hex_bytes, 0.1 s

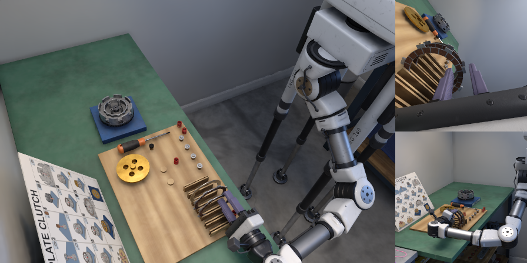R 136 811 399, -49 1 87, 33 -93 19, 30. Base. Camera 933, 5 78 62, 100 -7 0

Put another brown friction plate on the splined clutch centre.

8027FD809800800800BA4800800800
